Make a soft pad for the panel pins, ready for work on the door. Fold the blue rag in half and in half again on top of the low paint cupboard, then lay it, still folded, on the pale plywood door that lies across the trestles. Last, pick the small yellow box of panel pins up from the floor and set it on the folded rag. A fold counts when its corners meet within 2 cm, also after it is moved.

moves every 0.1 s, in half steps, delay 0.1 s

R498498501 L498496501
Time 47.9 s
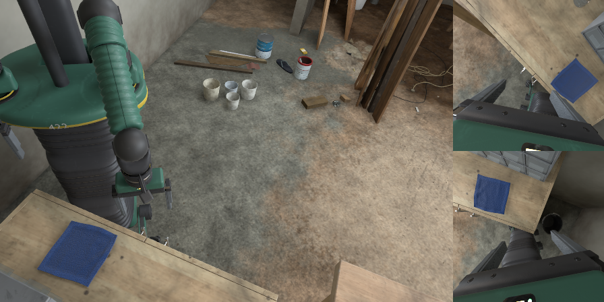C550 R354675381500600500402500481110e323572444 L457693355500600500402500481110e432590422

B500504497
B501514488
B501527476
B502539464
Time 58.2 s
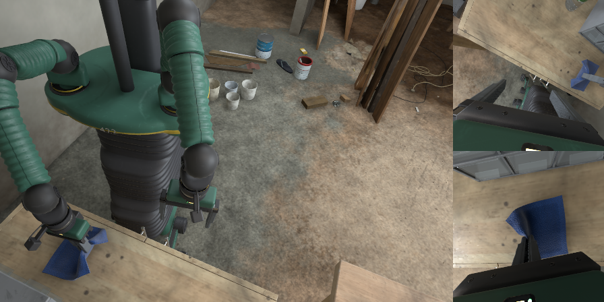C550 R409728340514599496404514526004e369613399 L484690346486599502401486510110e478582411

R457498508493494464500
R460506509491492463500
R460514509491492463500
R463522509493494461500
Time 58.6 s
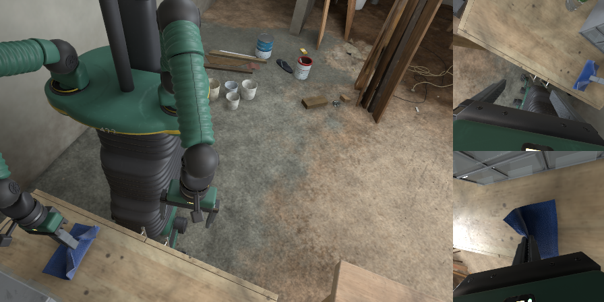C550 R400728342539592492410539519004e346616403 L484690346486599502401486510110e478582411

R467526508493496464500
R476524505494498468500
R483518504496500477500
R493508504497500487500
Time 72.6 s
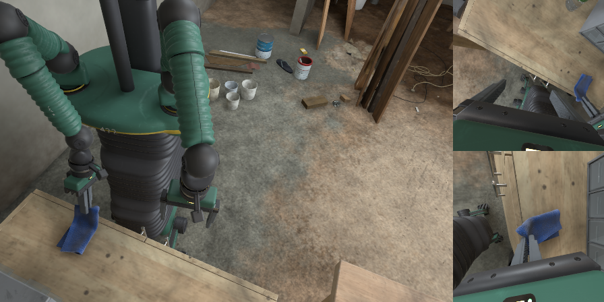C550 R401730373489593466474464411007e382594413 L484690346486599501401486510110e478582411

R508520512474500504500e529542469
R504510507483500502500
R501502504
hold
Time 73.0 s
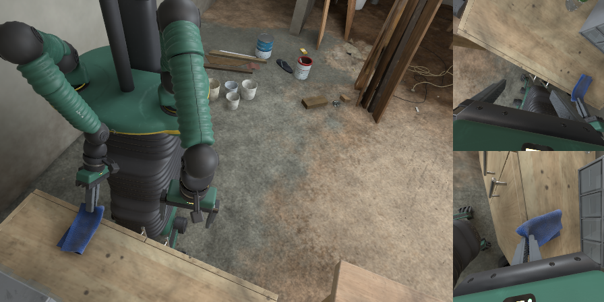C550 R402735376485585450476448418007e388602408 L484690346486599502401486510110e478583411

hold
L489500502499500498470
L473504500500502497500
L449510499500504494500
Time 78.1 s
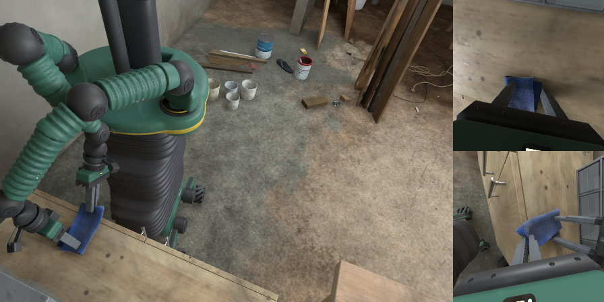C550 R402735376485585449476447419007e388602408 L391738349521598506410516540062e423628391

L495496504e502506496
L495498504499500498494e502508496
L497500505e502510496
L497498505e502510493
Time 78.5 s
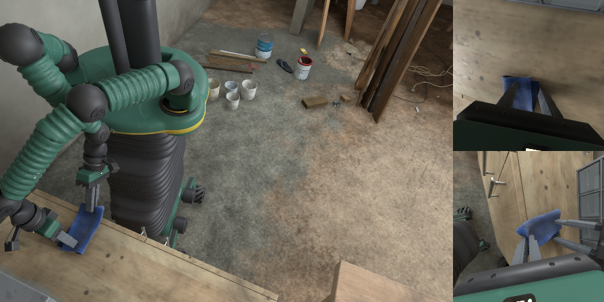C550 R402735376485585449476447419007e388602408 L390738350522597506410518540050e423629391

hold
L500496503500502500500
hold
hold
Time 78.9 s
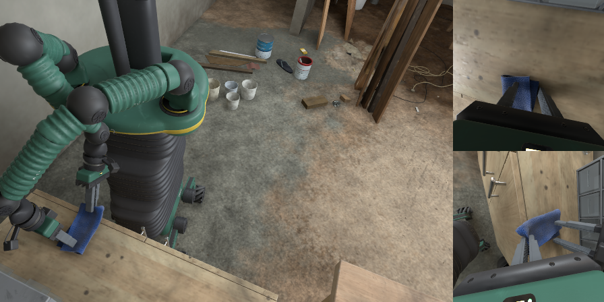C550 R402735376485585449476447419007e388602408 L389738350522597506410518540050e424630390

L500500503497498505500
L501502502496498511500
L501502502496498514500
L501502502496500514500
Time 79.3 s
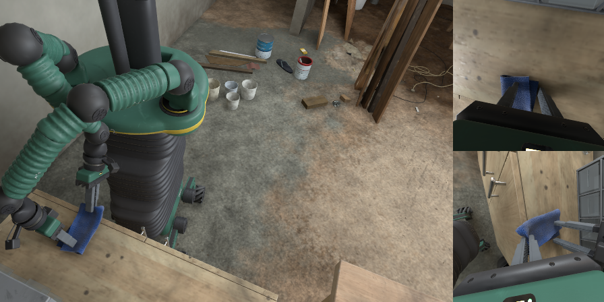C550 R402735376485585449476447419007e388602408 L389738350518598504409515540050e425627390

L503502503
L501500502500500503495
L498498504500500500500
L497498505499500498494
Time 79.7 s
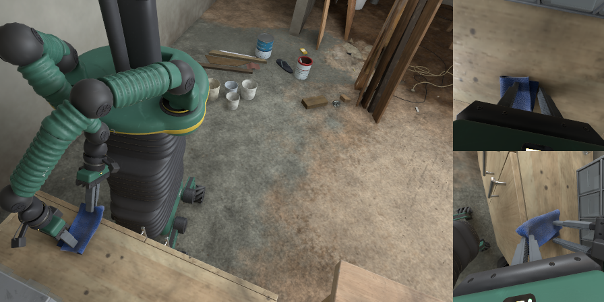C550 R402735376485585449476447419007e388602408 L389739350512599502409510539049e428624390

L495498507497500497500
L495498507499500496494
L495498507
L497500508499500496495
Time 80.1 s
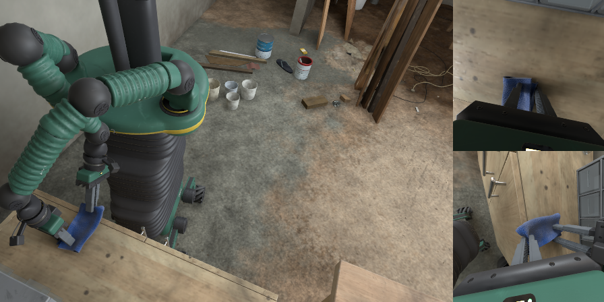C550 R402735376485585449476447419007e388602408 L388739351514599501409513539033e426624391

L497498508
L495498507497500497500
hold
hold
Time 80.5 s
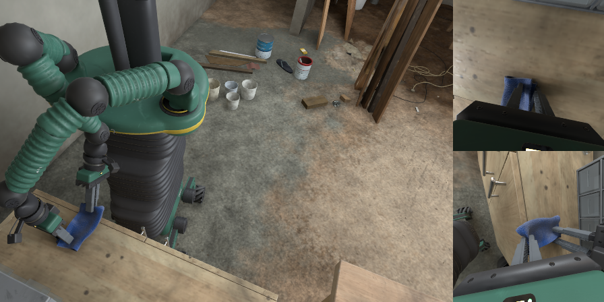C550 R402735376485585449476447419007e388602408 L387739352517599500409515539028e424625392

hold
L500490503500500500504
L500482503
L503474500
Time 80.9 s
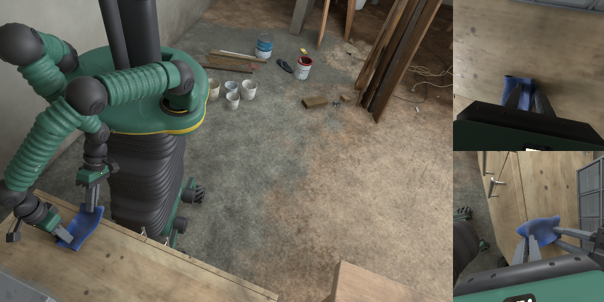C550 R402735376485585449476447419007e388602408 L387738352517598500409516539032e424624393

L506470498502500499540
L513470494506500498540
L518472490509500498534
L518478487509500498500
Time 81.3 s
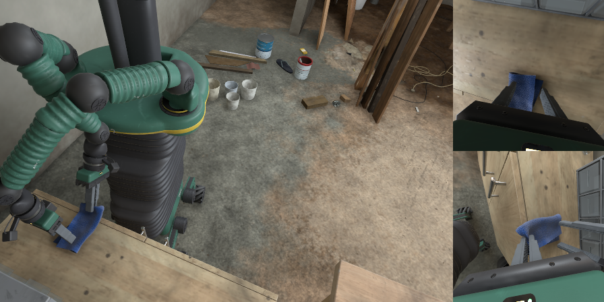C550 R402735376485585449476447419007e388602408 L389732351518598502410516539068e425622393

L515484490507500499500
L510492496504500499500
hold
hold
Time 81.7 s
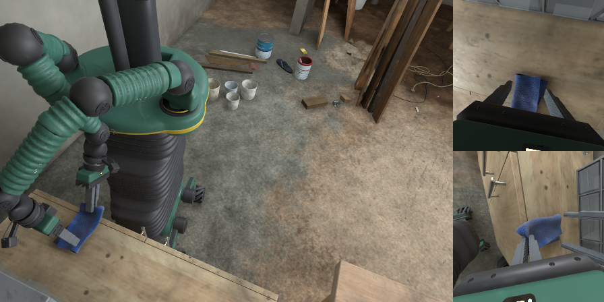C550 R402735376485585449476447419007e388602408 L391730349519598507410515540080e427623390

L501496502
hold
R500500503494500502500
R500502503488500505500
R501504502481502506500
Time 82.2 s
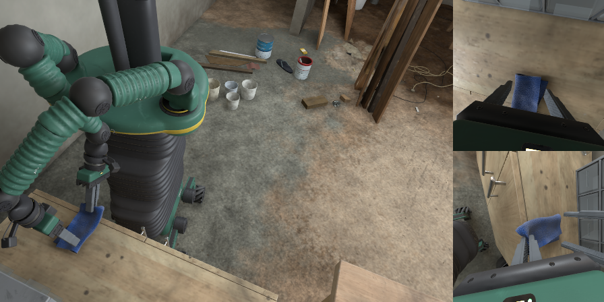C550 R402735376484583447476445420007e389603407 L391730349519598507410515540080e427623390

R503504503477502507500
R503504503477500507500
R501500502483498504506e520540483
R500496500491500502500
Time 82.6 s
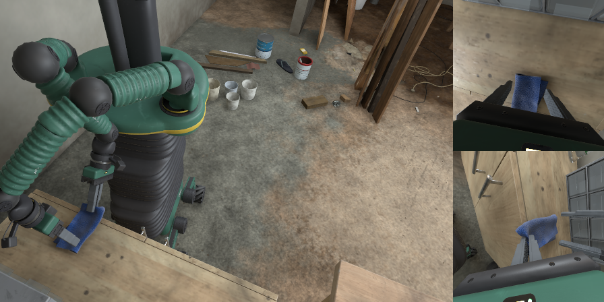C550 R402736376481574435479433429006e396611404 L391730349519598507410515540080e427623390

R497494497496500501507
R499492496
R499492496500500500504
R500492497
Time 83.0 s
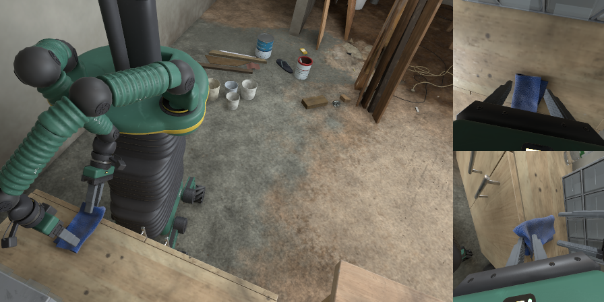C550 R402736375480572433479430431024e397613403 L391730349519598507410515540080e427623390

R500494500
hold
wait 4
R503498500
hold
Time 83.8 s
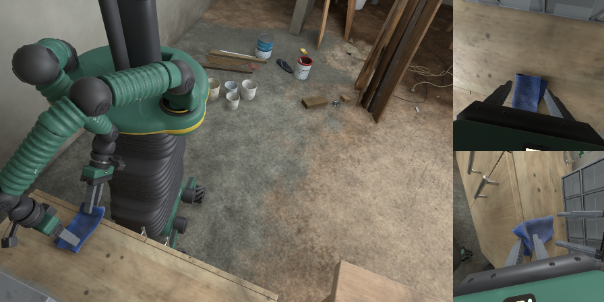C550 R402735375480572434479431431024e396612403 L391730349519598507410515540080e427623390

hold
hold
L495504504497500503497
L490510506491500505500
L488516508490500506500
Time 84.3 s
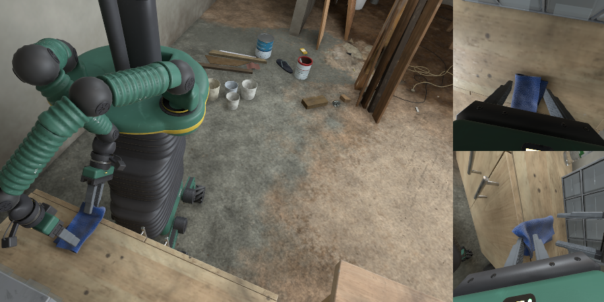C550 R402735375480572434479431431024e396612403 L391730349519598506410515540077e427623390

L491518508490500506500
L494520505494500505500
L497520503
L500518503
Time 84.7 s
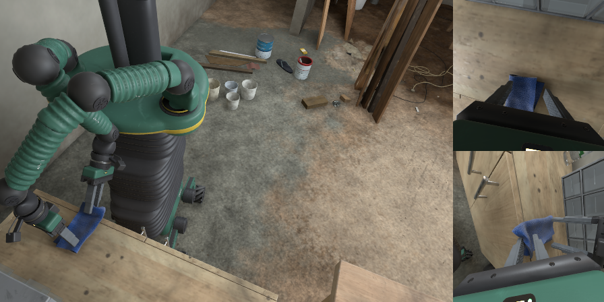C550 R402735375480572434479431431024e396612403 L389735350515599500409514539077e426621392

L501514502500500500494
L498504501
L497498503499500498493
L495498504
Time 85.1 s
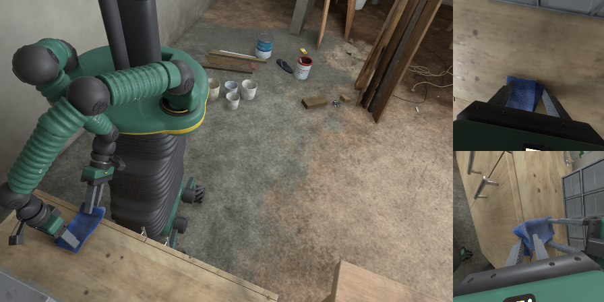C550 R402735375480572434479431431024e396612403 L388738350515599500409513539071e426623391

L495498504499500498494e502508496
L494498505e505508493
Le505508493
L498498504e508508491
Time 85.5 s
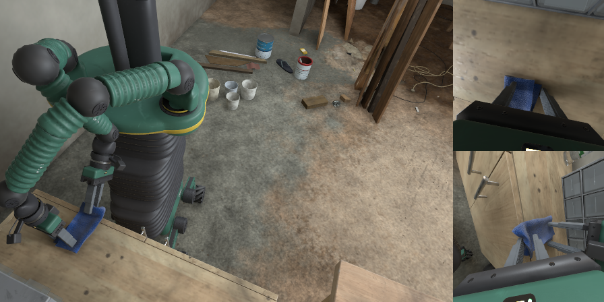C550 R402735375480572434479431431024e396612403 L387738351516599499409515539060e426624391

Le511508488
L500498503500500500495e514510485
L500498503499500498500e508510491
L497496503499500498495
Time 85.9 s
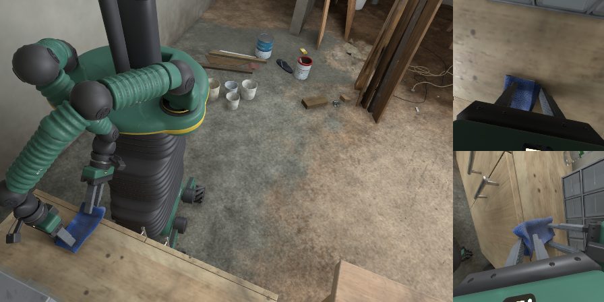C550 R402735375480572434479431431024e396612403 L387738351516599499409515539055e428625389

L495498504499500498500
L495498504
L497498503
hold
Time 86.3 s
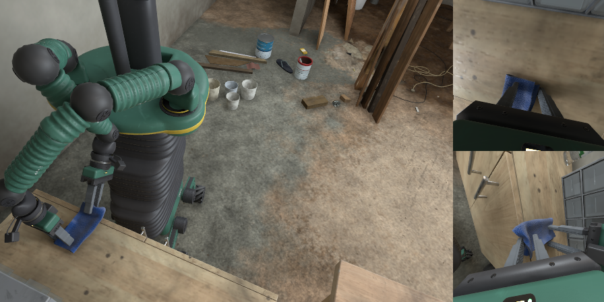C550 R402735375480572434479431431024e396612403 L386738351517599498409516539050e427626389

hold
hold
R501496504500500500504
R502496506500500500508
R502498506
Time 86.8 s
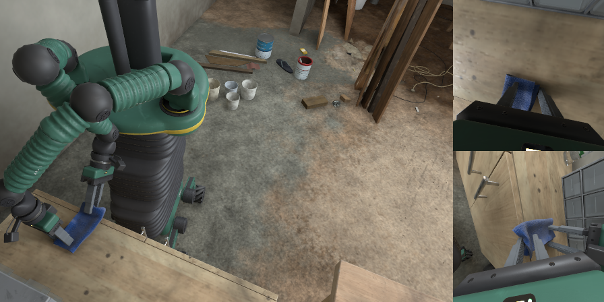C550 R402735375480572434479431431025e396612403 L386738351517599498409516539050e427626389

R502498509
R504500510
R504500510
R504500510e496510493
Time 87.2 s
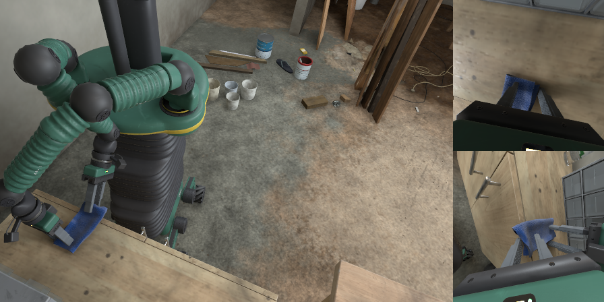C550 R402735376480572434479431431032e397612403 L386738351517599498409516539050e427626389

R502500509e491512489
R500500506e489508491
Re497504497
hold
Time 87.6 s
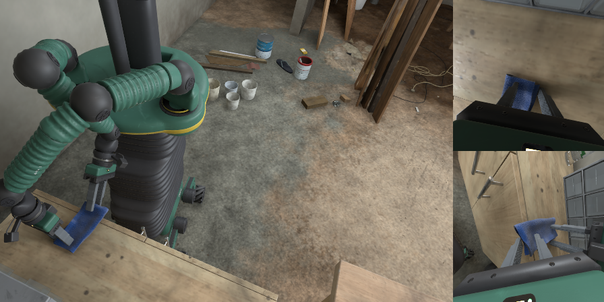C550 R403736377480572434479431431032e396614402 L386738351517599498409516539050e427626389

hold
hold
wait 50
L500488503500500500504
L500478503500500500529
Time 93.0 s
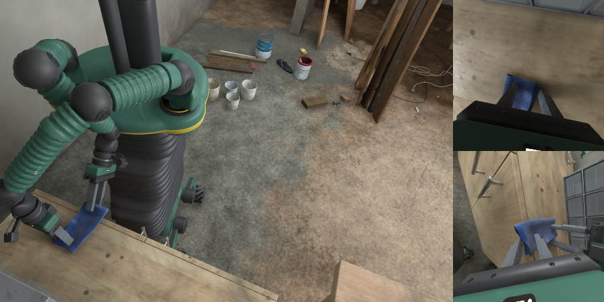C550 R403736378480572434479431431032e396614402 L386738351517599498409516539050e427626389

L502470506
L506466510502502499500
L517472520507504499500
L526482527511506501500
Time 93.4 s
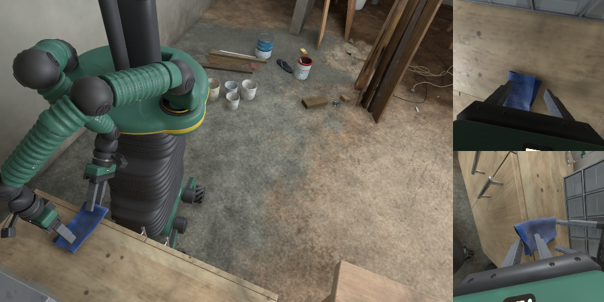C550 R403736378480572434479431431032e396614402 L387732353517599499410516540079e428622390

L528490526511506501500
L520492520507504499500
L510496512504502499500
hold
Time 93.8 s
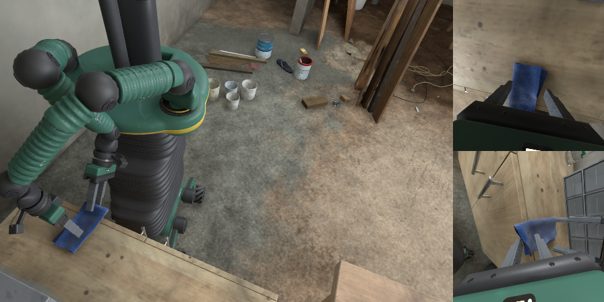C550 R403736377480572434479431431032e396614402 L391731357517598505411513544079e432618389

hold
hold
R502490509504500499500 L502500490498502504531
R500484516509500498500 L504502478498504510500
R497478521510500496500 L505504464498506515500
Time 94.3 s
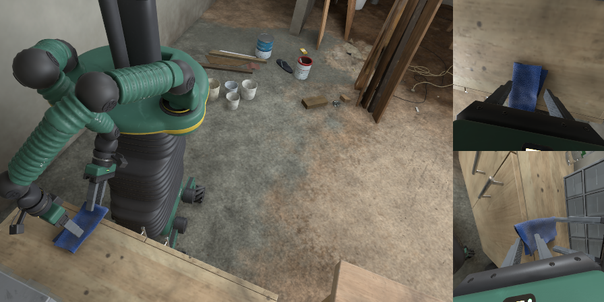C550 R403736378480572434479431431032e395613402 L391731357517598505411513544079e433618389

R494474521510500496500 L504506456497508518500
R483476517509500498500 L504512462499506517500
R474480510 L503516473498504513500
R473488505503500500500 L501520486498502507500
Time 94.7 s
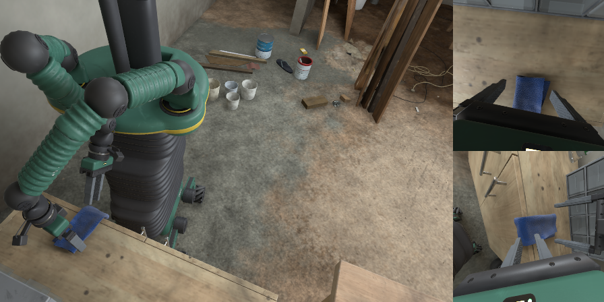C550 R401731382482578440477437425032e390605406 L392733348505600503413503549110e439619385

R477494501 L499520496
R485502495 L500520500
R491510489 L501518502
R495514488
